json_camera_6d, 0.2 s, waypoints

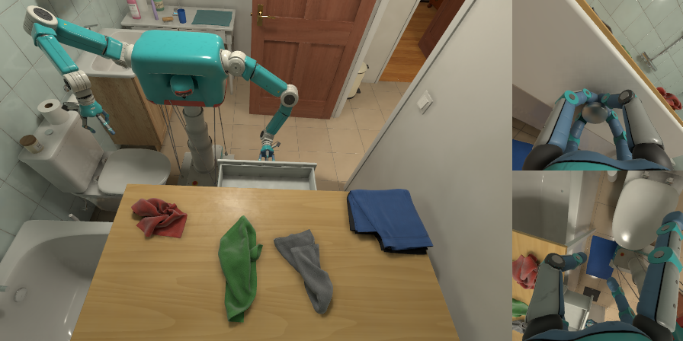R -692 -191 1095, -6 70 72, 51 -60 62, 45, tips 0 -29 123, 96 0 109, 0 29 124, -95 0 110. L 61 -28 1395, -3 85 -53, 3 -53 -85, 10, tips 0 7 119, 7 0 119, 0 -16 120, -11 0 119. Base. Camera 1881, 4 -57 -82
{"right": {"position": [-0.692, -0.191, 1.095], "rotation": [-0.857, -0.402, 0.321, 0.511, -0.596, 0.619], "gripper": 0.045, "thumb": [0.000, -0.029, 0.123], "index": [0.096, 0.000, 0.109], "middle": [0.000, 0.029, 0.124], "ring": [-0.095, 0.000, 0.110]}, "left": {"position": [0.061, -0.028, 1.395], "rotation": [0.999, 0.040, 0.015, 0.034, -0.527, -0.849], "gripper": 0.010, "thumb": [0.000, 0.007, 0.119], "index": [0.007, 0.000, 0.119], "middle": [0.000, -0.016, 0.120], "ring": [-0.011, 0.000, 0.119]}, "base": [0.000, 0.000, 0.000]}

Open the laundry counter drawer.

{"right": {"position": [-0.692, -0.191, 1.095], "rotation": [-0.857, -0.402, 0.321, 0.511, -0.596, 0.619], "gripper": 0.045, "thumb": [0.000, -0.030, 0.123], "index": [0.095, 0.000, 0.110], "middle": [0.000, 0.029, 0.124], "ring": [-0.097, 0.000, 0.108]}, "left": {"position": [0.062, -0.039, 1.406], "rotation": [0.999, 0.038, 0.014, 0.032, -0.522, -0.852], "gripper": 0.000, "thumb": [0.000, -0.009, 0.107], "index": [-0.017, 0.000, 0.099], "middle": [0.000, 0.012, 0.101], "ring": [0.016, 0.000, 0.099]}, "base": [0.000, 0.000, 0.000]}
